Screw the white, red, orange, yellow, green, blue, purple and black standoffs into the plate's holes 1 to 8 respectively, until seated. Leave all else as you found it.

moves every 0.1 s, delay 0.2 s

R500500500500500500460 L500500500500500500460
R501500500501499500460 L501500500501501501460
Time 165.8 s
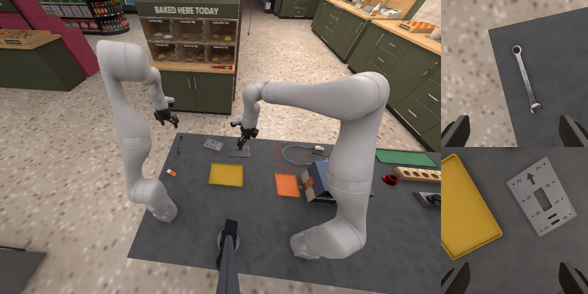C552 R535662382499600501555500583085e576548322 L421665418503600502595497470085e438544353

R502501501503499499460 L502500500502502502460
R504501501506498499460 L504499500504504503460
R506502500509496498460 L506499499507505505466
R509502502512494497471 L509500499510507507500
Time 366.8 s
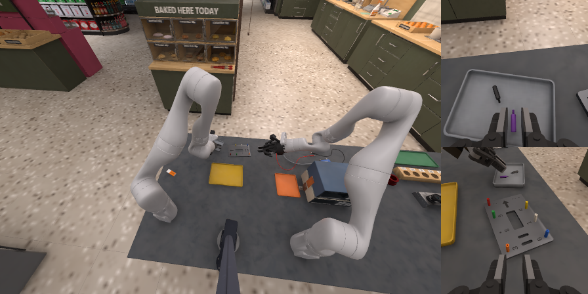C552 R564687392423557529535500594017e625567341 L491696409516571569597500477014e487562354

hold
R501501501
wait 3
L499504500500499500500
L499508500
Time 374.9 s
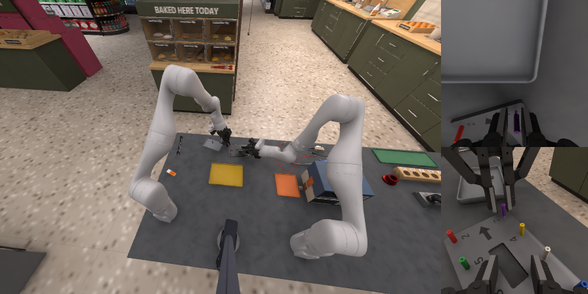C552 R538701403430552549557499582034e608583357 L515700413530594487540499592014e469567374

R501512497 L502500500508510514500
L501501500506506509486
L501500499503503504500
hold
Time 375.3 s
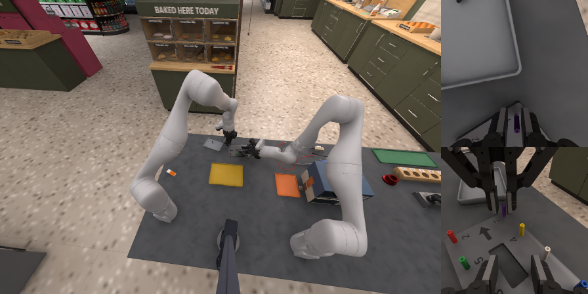C552 R538702403430551549557500582034e609584357 L516700413503600498557500582014e487568362

L500501500
hold
hold
L499501499499505500500
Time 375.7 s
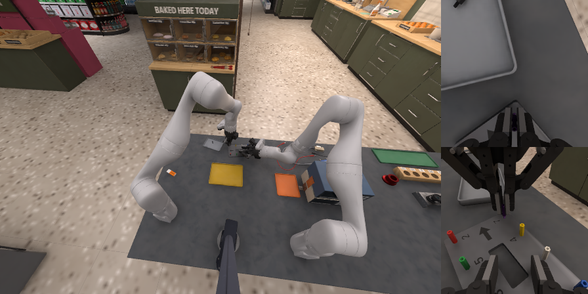C552 R538702403429551549557500582034e609584357 L516700413500600501559499581004e490568360

L499502499499514500500
L499502498500521500500
L499502498500523500500
L499502498499523501500
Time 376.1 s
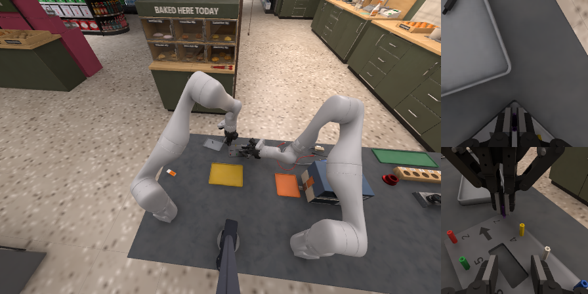C552 R538702403429551549557500582034e609584357 L516700413500600500570499571004e489568361

L498502498499523501500
L498502497499523500500
L497502497499523500500
L497502497499523501500
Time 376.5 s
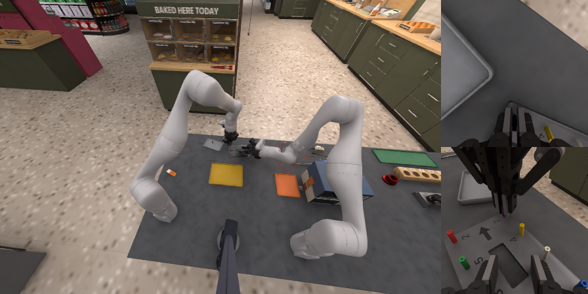C552 R538702403429551549557500582034e609584357 L517700413500600501590499543004e486567362

L497502497499523501500
R502512497 L497502498499522501500
L497502498499522501500
L497502498499523501500
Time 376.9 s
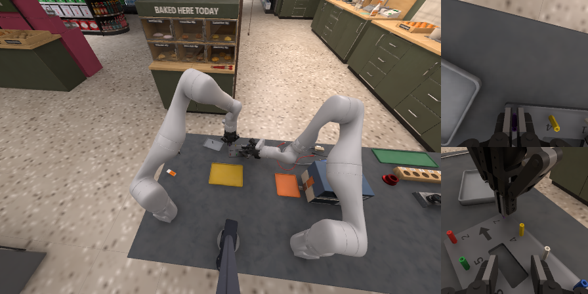C552 R538702403429551549557500582034e609584357 L517700413501600501600499509004e483567365

L497502498498523501500
L496502498498523501500
L496502498499523500500
L496502499499523500500
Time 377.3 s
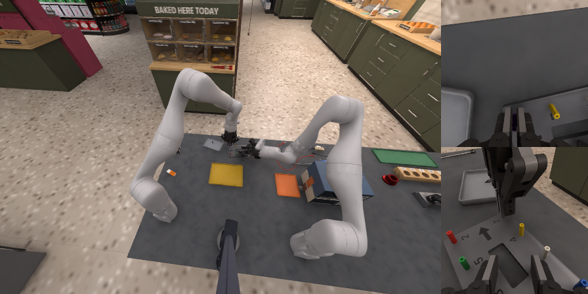C552 R537702403429551549557500582034e609584357 L517700413500600501597500475004e480567367

L496502499499522501500
L496502499499517501510
L495502499499508501505
hold
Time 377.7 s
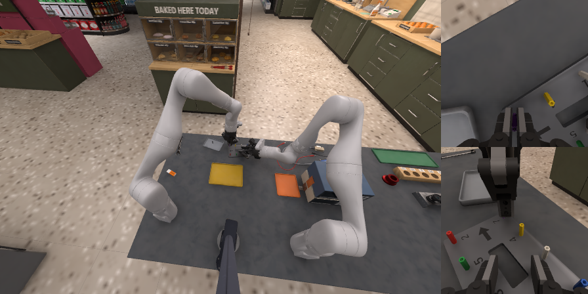C552 R537702402429551549557500582034e609584357 L517700413501600501583500444004e476567370

hold
hold
hold
hold
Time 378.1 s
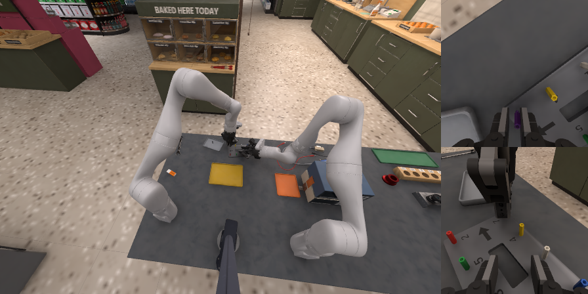C552 R537702402429551549557500582034e609584358 L516700412500600500581500441011e475568371

hold
L502501501501499500500
L503502501501498500500
L503503501500497500500
L503503502499497500500
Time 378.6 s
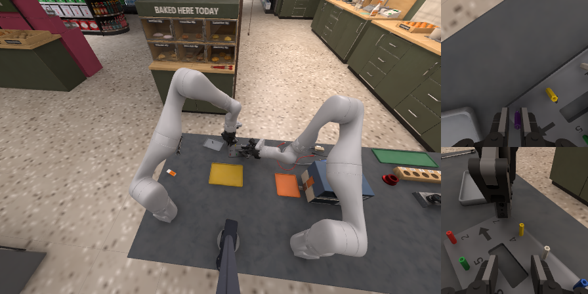C552 R537702402429551549557500582034e609584357 L516701412500600500581500442011e475568371

L501501505500497500500
L497500505500497500500
L492501495500497500500
L489501486500496500500
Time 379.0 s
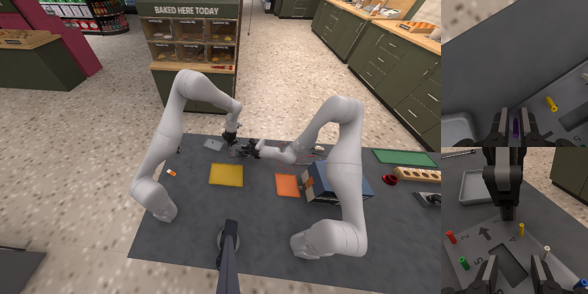C552 R537702402429551549557500582034e609584357 L517701414500600500584500445011e477569371

L494501485500496501500
L503500492500497501500
L511500504500497500500
L511500516500497500500
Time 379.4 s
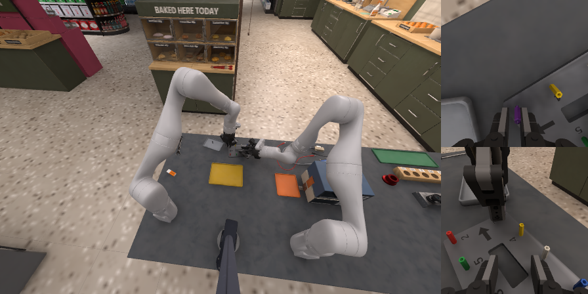C552 R537702402429551549557500582034e609584358 L515702410500600500587500450011e476567369

L504500514500497500500
L495500507500497500500
L489501495500497500500
L490500485500497500500
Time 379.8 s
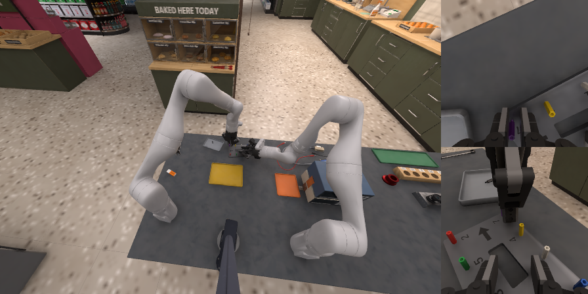C552 R537702403429551549557500582034e609584357 L518701414500600500589500454011e478569370

L495501485500497501500
L504501492500497500500
L510500505500497500500
L509500516500497500500
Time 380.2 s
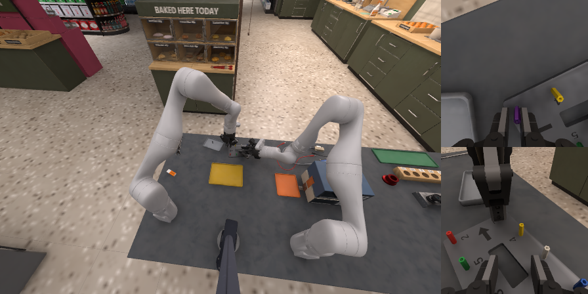C552 R537702403429550549557500582034e609584358 L515701410500600500591500458011e477566368

L503500514499497500500
L494500507500497500500
L489500494500497500500
L491500483500497499500
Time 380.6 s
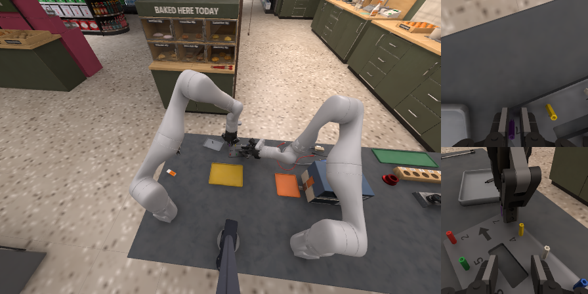C552 R537702403429550549557500582034e609584357 L518701414500600500593500463011e479569370

L497501485500497500500
L505501493500497501500
L510500507500497500500
L509500517500497500500
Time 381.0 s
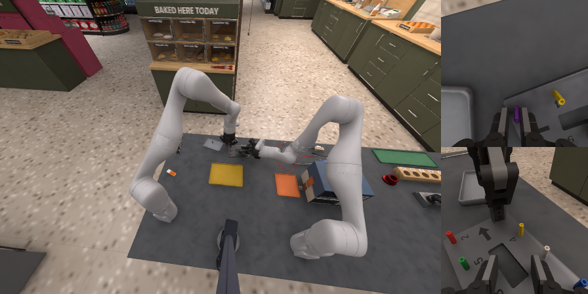C552 R537702403429550549557500582034e609584358 L515701410500600500595500467011e478566367

L501500515500497500500
L493500505500497500500
L490500493500496500500
L493500483500497500500
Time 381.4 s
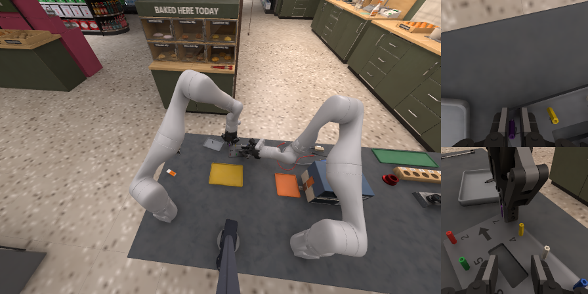C552 R537702403429551549557500582034e609584358 L518701414500600500596500472011e480569369

L499501485500497500500
L506501494500497501500
L509500508500497501500
L506500517500497500500
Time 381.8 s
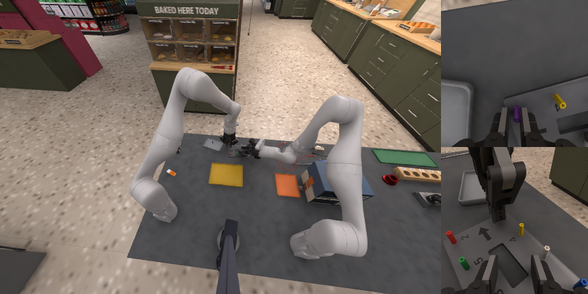C552 R537702403429550549557500582034e609584358 L516702409501600500597500477011e479566367

L500500515500497499500
L493500506500497499500
L491500492500497500500
L494500482500497500500
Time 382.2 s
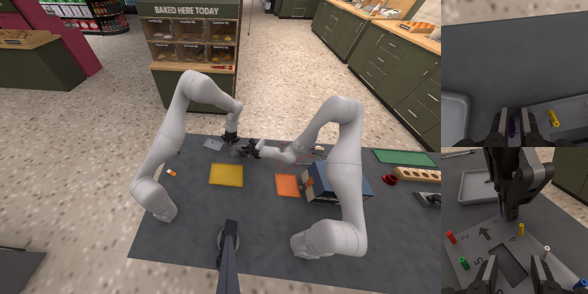C552 R537702403429550550557500582034e609584358 L517701414500600500598500481011e481569368

L500501484499497501500
L506501494499497501500
L508500509500497500500
L505500518500497500500
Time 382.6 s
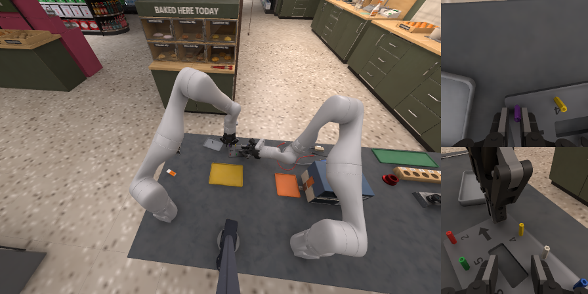C552 R537702403429550549557500582034e609584358 L516701409500600500599500486011e480566366

L498500515500497500500
L492501504500497500500
L492500491500497500500
L496500482500497500500
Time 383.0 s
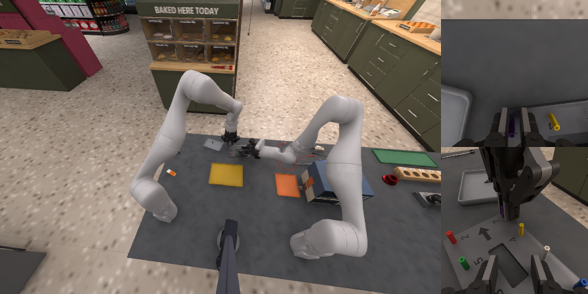C552 R537702403429550550557500582034e609584358 L517701414500600500600500491011e481569368

L502501485500496500500
L507501495500497500500
L507500510500497500500
L502500518500497500500
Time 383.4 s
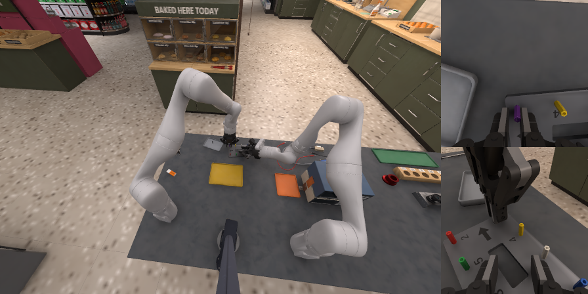C552 R537702403429550549557500582034e609584358 L516702409500600500600500496011e481566365

L497500515500497500500
L492500504500497500500
L493501490500497500500
L498500481500497500500
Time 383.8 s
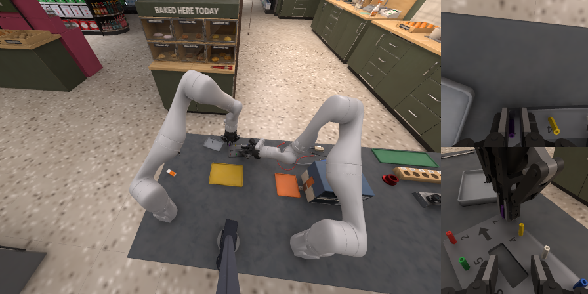C552 R537702403429551550557500582034e609584358 L517701414500600500600500501011e482569367

L503501484500497500500
L507501496500497500500
L505500510500497500500
L500500516499497501500
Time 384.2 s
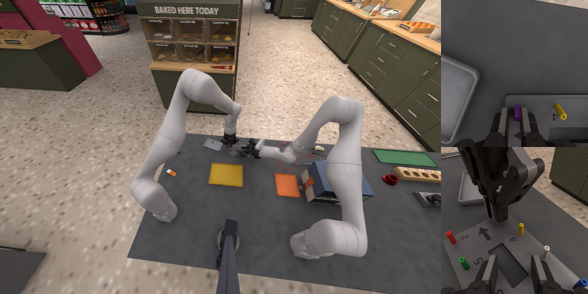C552 R537702403429550549557500582034e609584358 L516702409500600500600500506011e482566364

L498500514500498500500
hold
hold
hold
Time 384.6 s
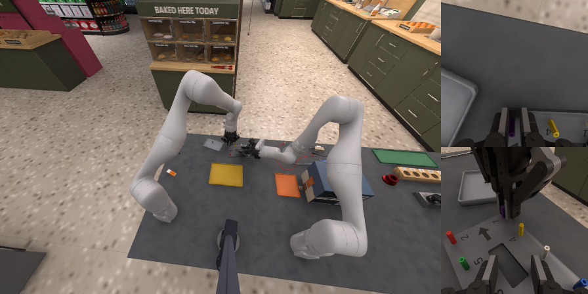C552 R537702403429550550557500582034e609584358 L517701414500600500600500510011e483569366

L496500501500499500500
L493500499500498500500
L495501491500498500500
L501501482500498500500
